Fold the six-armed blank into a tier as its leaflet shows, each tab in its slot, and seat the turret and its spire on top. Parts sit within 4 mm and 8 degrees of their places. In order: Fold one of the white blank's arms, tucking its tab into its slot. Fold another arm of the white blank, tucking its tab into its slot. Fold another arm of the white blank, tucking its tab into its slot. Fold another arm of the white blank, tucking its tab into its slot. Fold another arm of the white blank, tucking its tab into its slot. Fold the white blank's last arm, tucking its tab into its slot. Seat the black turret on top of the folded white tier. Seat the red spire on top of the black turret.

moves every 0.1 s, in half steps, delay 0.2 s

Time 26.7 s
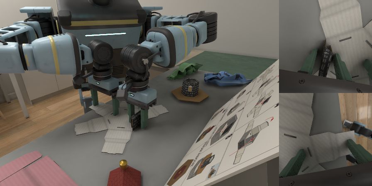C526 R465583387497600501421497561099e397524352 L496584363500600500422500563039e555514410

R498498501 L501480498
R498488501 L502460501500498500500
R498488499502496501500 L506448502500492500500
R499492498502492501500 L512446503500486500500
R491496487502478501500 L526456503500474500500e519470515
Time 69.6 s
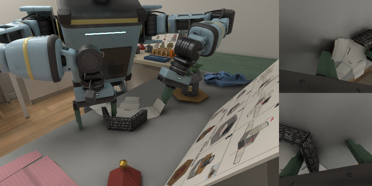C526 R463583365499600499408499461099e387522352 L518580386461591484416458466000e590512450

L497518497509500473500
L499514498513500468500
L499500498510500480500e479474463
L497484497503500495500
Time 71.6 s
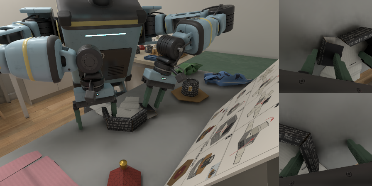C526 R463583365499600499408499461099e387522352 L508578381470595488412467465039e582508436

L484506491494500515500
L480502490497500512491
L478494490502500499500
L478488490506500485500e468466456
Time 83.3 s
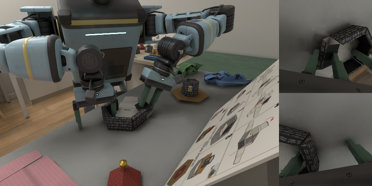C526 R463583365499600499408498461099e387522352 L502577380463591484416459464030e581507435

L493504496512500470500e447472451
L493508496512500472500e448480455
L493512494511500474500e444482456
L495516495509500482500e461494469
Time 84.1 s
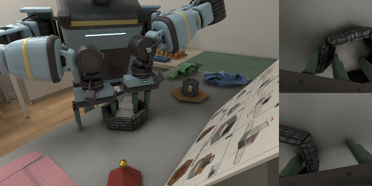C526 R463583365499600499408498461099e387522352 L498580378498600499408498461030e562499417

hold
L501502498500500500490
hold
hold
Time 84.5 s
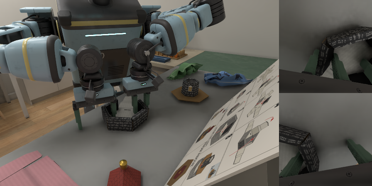C526 R463583365499600499408498461099e387522352 L498582378499600499408499461030e561499416

L504504501502500501497
hold
hold
L501502498501500498493
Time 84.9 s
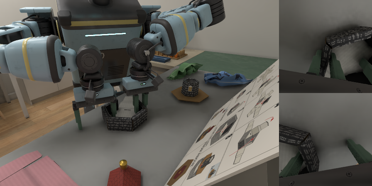C526 R463583365499600499408498461099e387522352 L498582378499600499408499461019e561500416

hold
L501504498
L501510498
L501516498
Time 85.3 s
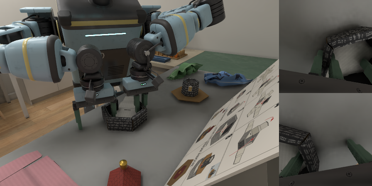C526 R463583365499600499408498461099e387522352 L498582378499600500408499460014e561500416

L501520498
L500520500
hold
L500510500
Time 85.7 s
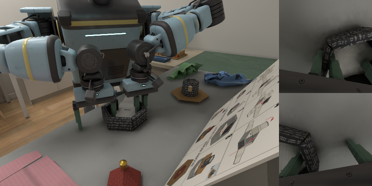C526 R463583365499600499408498461099e387522352 L498583378500600500408499460015e561501415

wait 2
R500506500 L502502501
R499496504500506506500 L502496499502504499500
R496492515498522506500 L505496489501522498500
R492492531499540504500 L506496479500542500500e495500497
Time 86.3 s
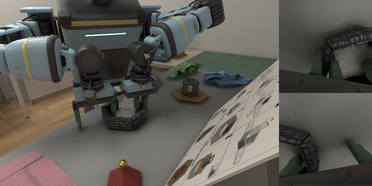C526 R463583365498600499408498461100e388522352 L498584378499600499408499460015e561501415

R492496545499556502500 L504498470500558500500e491502494
R494500554500566500500 L502498463500568500500
R501500556500570500500e516502500 L498500462500572500500
R510500555500570500500e525500499 L493502463498572499500
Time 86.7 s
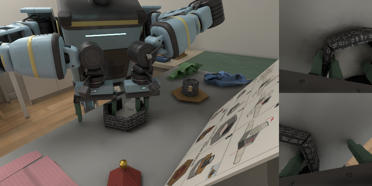C526 R461582371496600500401496488100e389522352 L500583374500600500401500488014e560501414

R517502552500566500500 L488500466498568499500
R519504546500560500500 L487500472501560498500
R516506531500546500500 L487500480501546498500
R511508520502530501500 L491502487500530500525
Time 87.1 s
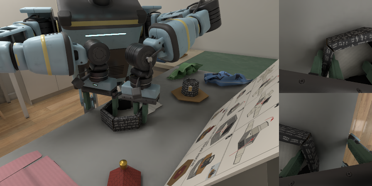C526 R463582382496600501406496534100e394523352 L498584366500600500406500535014e556505411

R506508510502514501500 L496500493500516500500
R501510504
R499510502
hold
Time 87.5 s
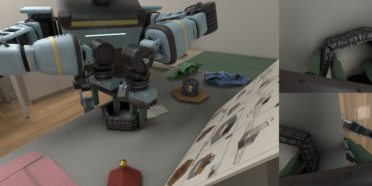C526 R466583388497600502421496561100e398525352 L496583362500600501422500563030e553507409

hold
hold
hold
R499498502 L500480500e499482502
R499490502 L502458501500498500500e500470506
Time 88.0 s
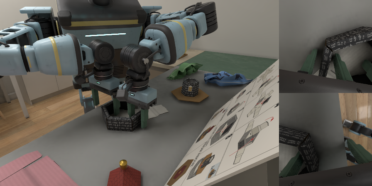C526 R466583388497600502421497561100e398525352 L496583362500600500422500563039e553507409

R498488499502496501500 L506446502498492499500
R495492497500490500500 L514448504500486500500
R489498487500478500500 L530458504500474500500
R484500473500464500500 L547472502499462502461
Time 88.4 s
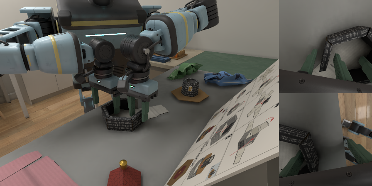C526 R466581388497600503420496561100e398524352 L496577362500600500421500562039e554502411

R482500460499450502500 L567492512499450502500e544486535
R482500452499438502500 L584508527502440501500e556488546
R487500447500434500500 L586520548500434500500
R494500445500434500500 L581530567500434500500
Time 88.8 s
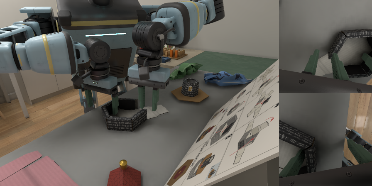C526 R462581383496600501407496537100e393523352 L507570364500600500407500536023e561497417

R499502448500436500500 L564536579500438500500
R504502454500442500500 L542536582502442501500e552504562
R505504464500454500500 L520536572502454501500e532504542
R507506475500468500500 L506534553500468500500
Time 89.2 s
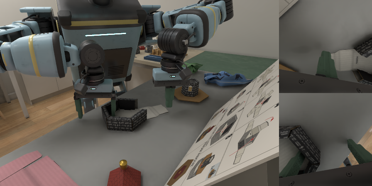C526 R461581371496600500401496488100e388522352 L524576378500600499401500487000e576498431

R504512485500482500500 L500530531500482500500
R502514494500492500500 L499524512502492501500
R501508498 L498512501
R500508500
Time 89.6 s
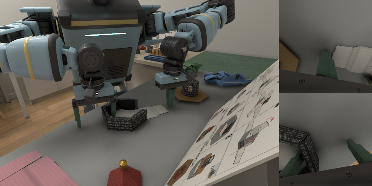C526 R462582365496600499407496463100e388522352 L527583390500600500408500462000e581500437

hold
hold
R500504500 L493500494502502494500
R500502500 L487500488505502491500
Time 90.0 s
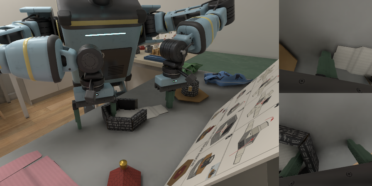C526 R462583365497600499408497461099e388522352 L527584390500600500408500461000e581501437

R500508500 L488500491504502493500
R500516500 L495500497
L496498499
R500516500 L495496497497500503500
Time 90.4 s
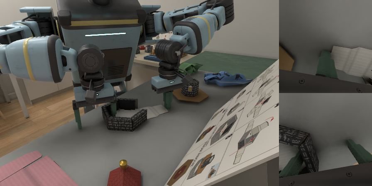C526 R463583365497600499408497461099e388522352 L525584389505600503408506462000e578500432

L493488496495500511500
L491480495490500522500
L489478495487502532500
L487480494486502536500e537518555
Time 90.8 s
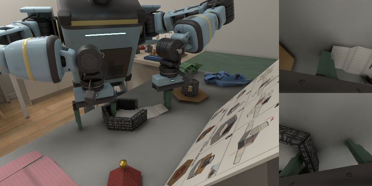C526 R463583365498600499408498461098e387523352 L525583389503600501408503461000e579500434

L485484494486502536500e532520552
Re511498499 L483490493486500536500e526526550
L481500493488500530500
L478508490489500524500
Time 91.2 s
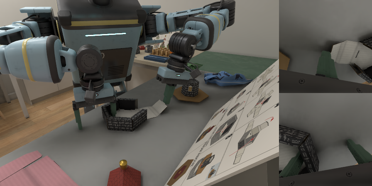C526 R463583365498600499408498461098e387523352 L522578388476596490411474463000e587503445

L475510487492500521500
R498516499 L475508487494500515500
L482512491499500502500
L491516495506500487500
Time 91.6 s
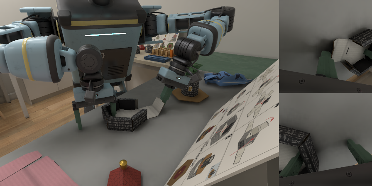C526 R463583365498600499408498461099e387522352 L517580386460590483417456465000e590509450

L497518497511500474500
L499516498513500468500
L499502498508500479500e473470462
L495484497503500497500
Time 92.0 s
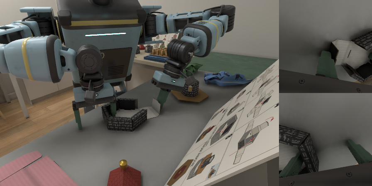C526 R463583365499600499408498461099e387522352 L515582385471595488412468463000e586508443

R500516500 L489468495498500508500
L483460493494500515500
L476462489490502520500
L471470486489502524500
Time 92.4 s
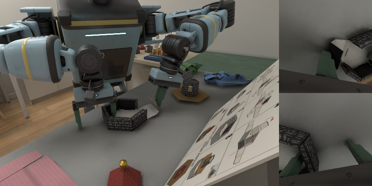C526 R463583365499600499408498461098e387522352 L513578384472595488412470463000e584504440

L463484484492500521500
L461498483497500512500
L471514486502500501500
L482532491505500489500
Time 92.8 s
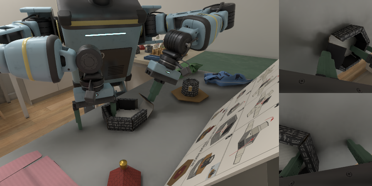C526 R463583365499600499408498461098e387522352 L507572382459590483417456466000e585506442

L497538497506500485500e476490467
L510526503506500485539e483488479
L519518507506500485500
L523514508505500489500
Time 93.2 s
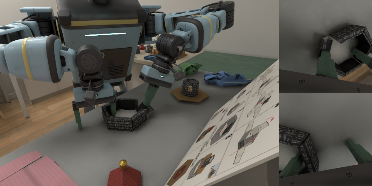C526 R463583365499600499408498461099e387522352 L504576380465592485414462465000e581505436

L521508506502500499500
L514506504498500508500
L502504499494500515500
L491504494493500519500
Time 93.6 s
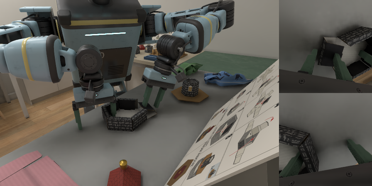C526 R463583365499600499408499461099e387522352 L507578382470595488413467464039e581504436

L484504491494500515500
L480502490495500509491
L478496490501500498500
L480490488506500485500e470470459
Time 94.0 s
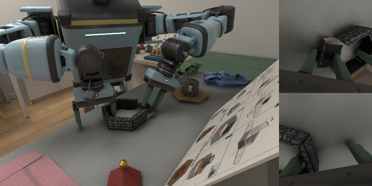C526 R463583365499600499408499461098e387522352 L506579381459590483417456466039e584509439

L482490489511500476500e458458449
L488496492512500472500e452462448
L491502494512500470500e449470449
L493504494512500470500e445472450
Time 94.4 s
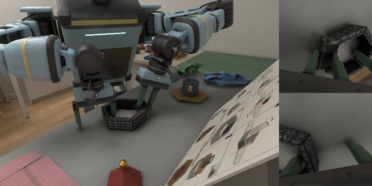C526 R463583365499600499408499461099e387522352 L501577379467594487413465464030e578504432

L493508496512500472500e444476454
L493512496511500474500e447482459
L495518497507500481500e459494468
L497520497505500491500
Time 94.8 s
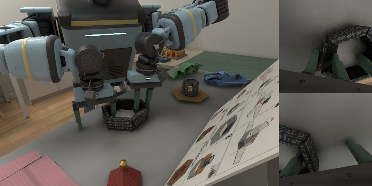C526 R463583365499600499408498461099e387522352 L499578378491600496408491462030e567498421

L501518498503500497500
L501514498501500498500
hold
L501502498500500500500
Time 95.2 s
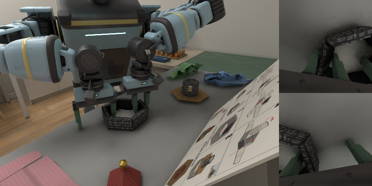C526 R463583365499600499408499461099e387522352 L498581378499600500408499462030e561497416

L502502499500500500490
hold
hold
L502504499501500498497
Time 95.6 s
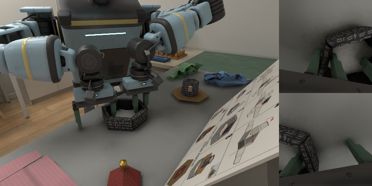C526 R463583365499600499408499461099e387522352 L498582378499600499408499462024e560498416

hold
hold
L502504499500500500490
L502504499500500500490
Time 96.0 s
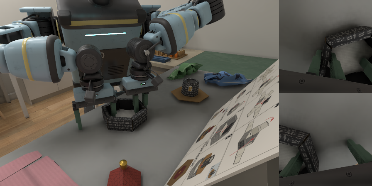C526 R463583365499600499408499461099e387522352 L498581378499600499408499462020e560498416

hold
L501510498
L501518498
L501522498502500499507
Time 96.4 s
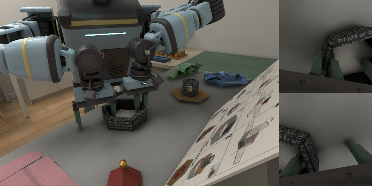C526 R463583365499600499408499461099e387522352 L499582378499600499408499462014e560498416

L499522498
L499518498
L500512500
hold
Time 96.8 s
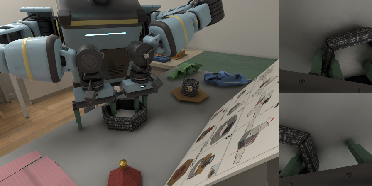C526 R463583365499600499408498461099e387522352 L499584378501600500408500461015e559499415

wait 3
R500512500 L500502500
R500508500 L502496501500502500524
hold
L500496500
hold
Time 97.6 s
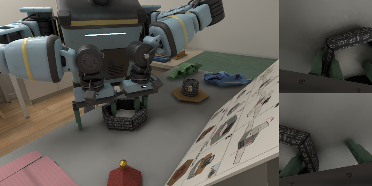C526 R463583365498600500408498461099e388522352 L499584378500600500408500462016e560499415

hold
hold
R500468500 L502456499
R503428497 L505414503500496500500e510450523
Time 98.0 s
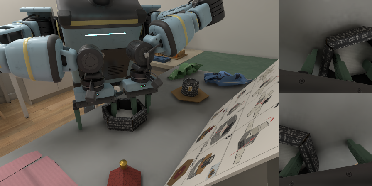C526 R463583365498600499408498461099e388522352 L499583378500600500407500462039e560499415

R513404476498502501500 L531404525500484500500e527440545
R526410451 L560416547502470501500e554446570
R542440422500504500500 L584446564500460500500
R552474400502506499460 L598476576500452500540
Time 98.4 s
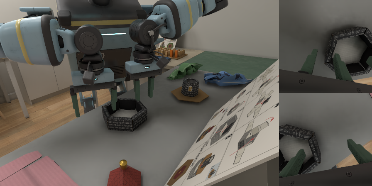C526 R465567361497600498408496462100e389515352 L503566381500600500411500454039e563490421

R554494390502504499460 L602490581502448501540e588520613
R554498390501504498460 L603492579502448501540e584540620
R552498398499504498472 L596492574500450500540e570550618
R548498407499504498500 L589494570500454500528
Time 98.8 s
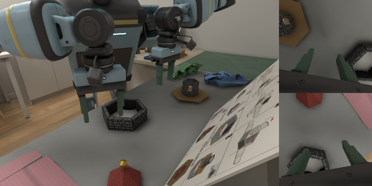C526 R476561339498600500406498465069e399512352 L525560398500600500433500426061e581487443

R541506416499504498500 L578500563502460501500
R537518425499504498500 L570510554502466499500e527552592
R525522445 L554514539501474498500
R513514475 L526510519
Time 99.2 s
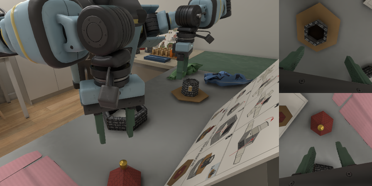C526 R486560321499600501405499467048e416511354 L541559411499600499458499409096e593497469

R502504492 L505502505502496499500
hold
R499502498 L500502500500500500500
hold
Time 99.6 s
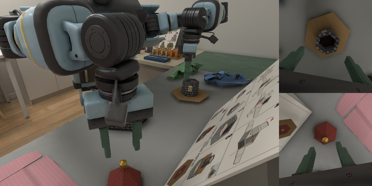C526 R489563314500600500405500468048e425513357 L548561417500600500470500405096e595503478

L500500500
hold
hold
R499502502
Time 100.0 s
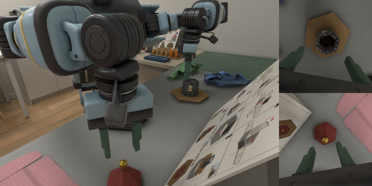C526 R489563314500600500405500468048e425513357 L549561417500600500470500405096e595503478

hold
L499500498
hold
L500500500
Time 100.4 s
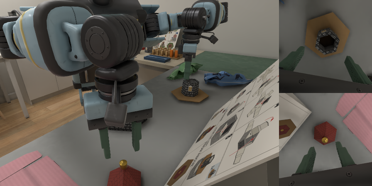C526 R489563314500600500405500468048e425513357 L548561417500600500470500405096e595503478

R501502498500500500490 L502502501500500500490
R501512490 L518522496
R503526480 L533548492500498500500
R504534485 L526564495
